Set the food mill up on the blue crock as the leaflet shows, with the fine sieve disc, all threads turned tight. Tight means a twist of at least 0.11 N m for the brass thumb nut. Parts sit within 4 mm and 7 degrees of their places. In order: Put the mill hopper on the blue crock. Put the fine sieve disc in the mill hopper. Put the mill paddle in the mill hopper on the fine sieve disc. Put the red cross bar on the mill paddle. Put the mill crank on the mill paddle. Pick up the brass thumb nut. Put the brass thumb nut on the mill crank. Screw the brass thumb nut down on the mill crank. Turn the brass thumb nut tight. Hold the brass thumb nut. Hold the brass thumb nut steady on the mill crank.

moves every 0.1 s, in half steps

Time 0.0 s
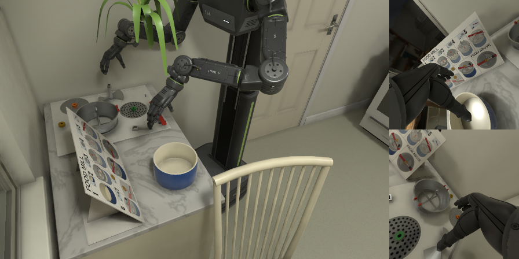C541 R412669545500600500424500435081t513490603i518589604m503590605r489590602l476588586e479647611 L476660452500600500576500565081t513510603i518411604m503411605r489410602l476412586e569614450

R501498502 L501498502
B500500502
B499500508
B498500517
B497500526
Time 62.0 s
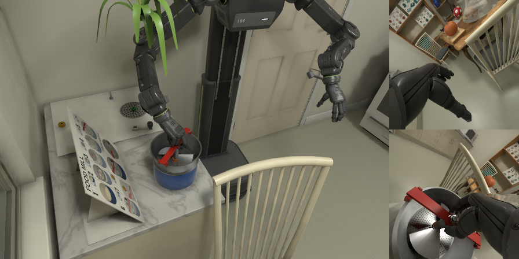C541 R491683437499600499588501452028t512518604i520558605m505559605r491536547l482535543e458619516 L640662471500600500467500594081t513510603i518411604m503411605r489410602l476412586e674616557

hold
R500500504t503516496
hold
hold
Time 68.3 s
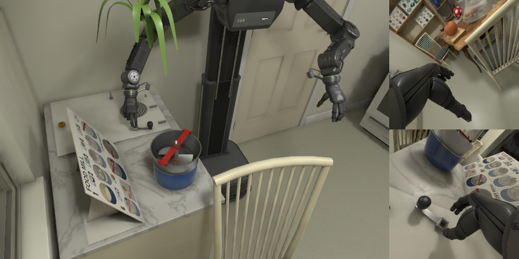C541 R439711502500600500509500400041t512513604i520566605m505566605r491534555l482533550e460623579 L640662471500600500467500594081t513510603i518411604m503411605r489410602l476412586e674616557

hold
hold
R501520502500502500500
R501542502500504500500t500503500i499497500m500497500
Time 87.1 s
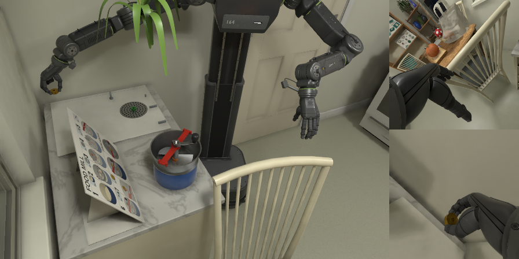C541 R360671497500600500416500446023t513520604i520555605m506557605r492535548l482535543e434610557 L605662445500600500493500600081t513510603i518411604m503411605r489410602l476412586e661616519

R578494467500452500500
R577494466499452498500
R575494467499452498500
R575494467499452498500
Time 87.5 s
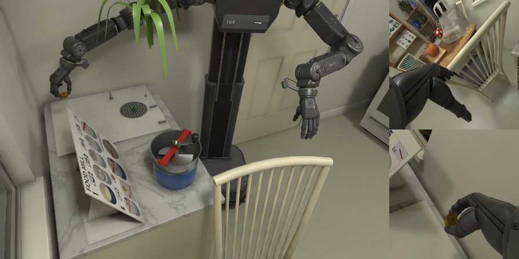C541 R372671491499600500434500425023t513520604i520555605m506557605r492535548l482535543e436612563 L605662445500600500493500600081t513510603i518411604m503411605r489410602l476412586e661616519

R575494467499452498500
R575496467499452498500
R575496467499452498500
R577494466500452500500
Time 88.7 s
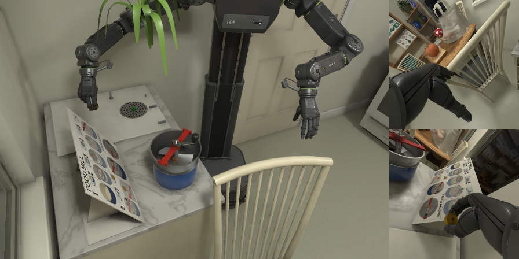C541 R409670472500600500512500401023t513520604i520555605m506557605r492536547l482535543e436613561 L605662445500600500493500600081t513510603i518411604m503411605r489410602l476412586e660616519

R577494466500452500500
R575494467499452498500
R575494467499452498500
R575494467499452498500
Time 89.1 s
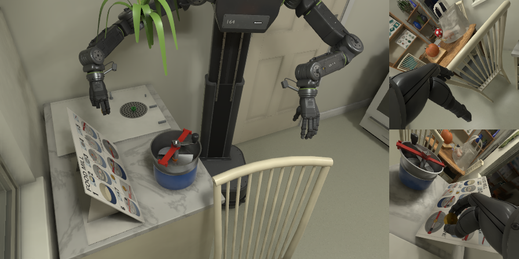C541 R422669466500600500539500408023t514520604i520556605m506557605r492536547l482535543e436613556 L605662445500600500493500600081t513510603i518411604m503411605r489410602l476412586e660616519

R575494467500452500500
R575494467500452500500
R573494468500452500500
R575494467499454498500
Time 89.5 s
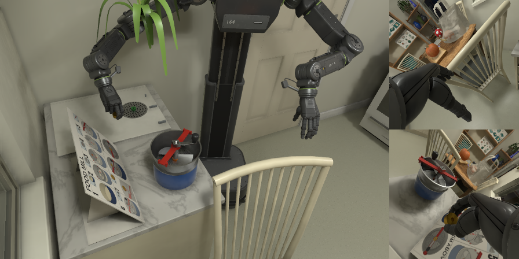C541 R434669460499600500563501422023t514520604i520556605m506557605r492536547l482535543e437614548 L605662445500600500493500600081t513510603i518411604m503411605r489410602l476412586e660616519

R575494467499454498500
R577494466499454498500t501522493i498488496
R579494465500458500500e516504437
R577494466500464500500e512494442
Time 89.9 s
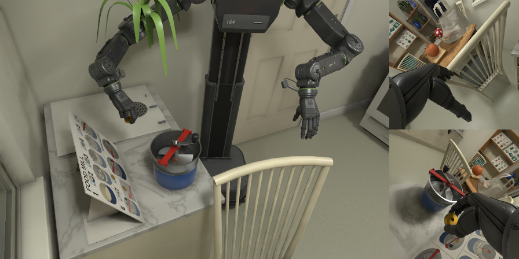C541 R447669453500600500581501442023t513520604i520555605m506557605r492536547l482535543e440616538 L605662445500600500493500600081t513510603i518411604m503411605r489410602l476412586e660616519

R554494478500476500500e505490459
R528494489e504494478
R509496500
hold
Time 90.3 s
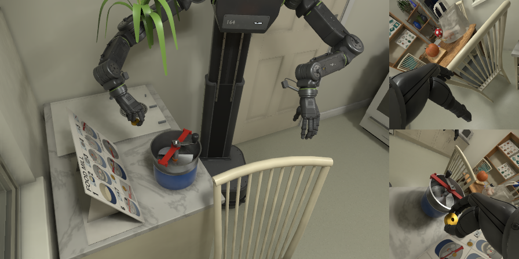C541 R452668450500600501586501448023t513520604i520555605m506557605r492536547l482535543e440615533 L605662445500600500493500600081t513510603i518411604m503411605r489410602l476412586e661616519

hold
hold
hold
B499501505
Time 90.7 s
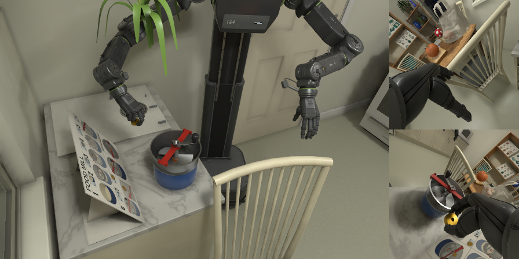C541 R452668450500600500586500448023t513520604i520555605m506557605r492536547l482535543e440615533 L605662445500600500493500600081t513510603i518411604m503411605r489410602l476412586e661616519

B496502518
B492504536
B489506551
B487507560
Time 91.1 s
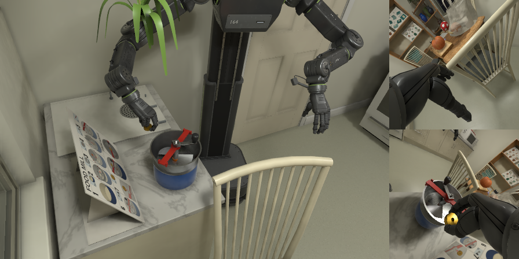C541 R468668443500600500591500458023t513520604i520555605m506557605r492536547l482535543e446615526 L620662455500600500481500598081t513510603i518411604m503411605r489410602l476412586e667616532

B486507562
B488506556
B491505543
B495503525
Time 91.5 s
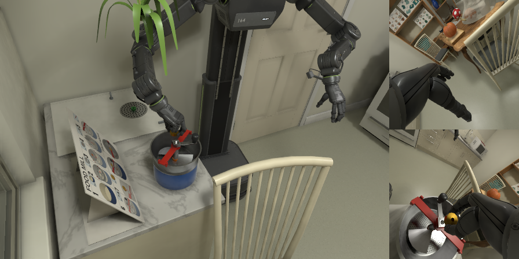C541 R491668437499600500596501472023t513520604i520555605m506557605r492536547l482535543e457615514 L640662471500600500467500594081t513510603i518411604m503411605r489410602l476412586e674616555

hold
hold
hold
hold
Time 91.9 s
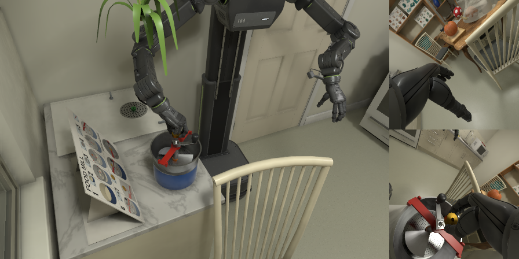C541 R491668436500600501596500472023t513520604i520555605m506557605r492536547l482535543e458615513 L640662471500600500467500594081t513510603i518411604m503411605r489410602l476412586e674616558

hold
hold
hold
hold
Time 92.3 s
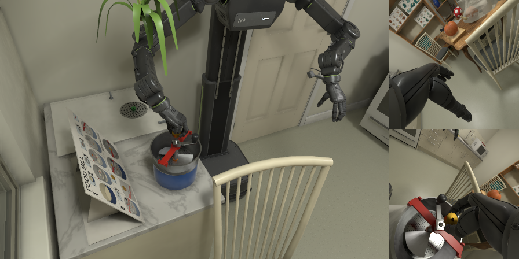C541 R492668437500600500596500472023t513520604i520555605m506557605r492536547l482535543e458615513 L640662471500600500467500594081t513510603i518411604m503411605r489410602l476412586e675616558

hold
R500516504
R499530507
R499530507
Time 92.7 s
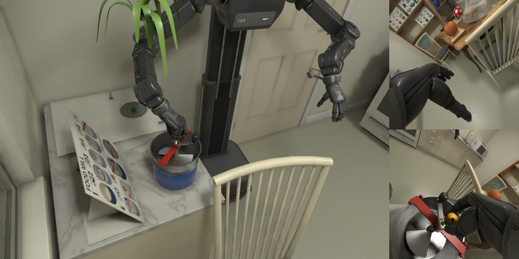C541 R491672437500600501596500472023t513520604i520555605m506557605r492536547l482535543e459616513 L640662471500600500467500594081t513510603i518411604m503411605r489410602l476412586e674616558

hold
hold
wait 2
R501500502
R501502502
